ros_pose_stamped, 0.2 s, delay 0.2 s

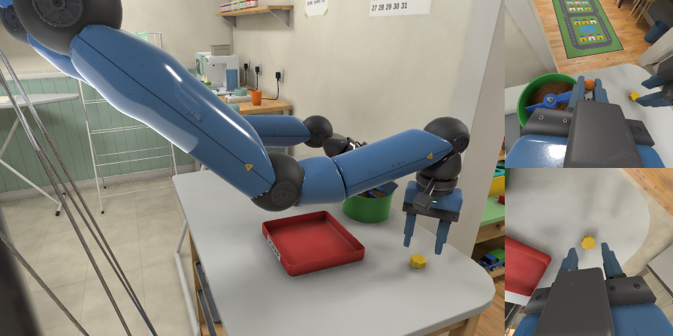R 606 -433 61, 0 0 -100, 43 -90 0, 46. L 688 -292 117, 62 -52 -59, -65 -76 0, 19. Base. Camera -9 -698 476, 54 75 -39, 81 -59 -2
right_pose: {position: {x: 0.6060, y: -0.4333, z: 0.0614}, orientation: {x: -0.975, y: -0.221, z: 0.000, w: 0.001}}
right_gripper: {position: 0.0461}
left_pose: {position: {x: 0.6881, y: -0.2922, z: 0.1166}, orientation: {x: 0.837, y: -0.306, z: 0.425, w: 0.156}}
left_gripper: {position: 0.0185}
base: {forward: 0.0000, left: 0.0000, turn_left: 0.000}

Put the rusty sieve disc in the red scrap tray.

right_pose: {position: {x: 0.6096, y: -0.4229, z: 0.0806}, orientation: {x: -0.983, y: -0.179, z: -0.034, w: -0.005}}
left_pose: {position: {x: 0.6881, y: -0.2918, z: 0.1670}, orientation: {x: 0.837, y: -0.306, z: 0.425, w: 0.156}}
left_gripper: {position: 0.0000}
base: {forward: 0.0001, left: -0.0002, turn_left: 0.000}
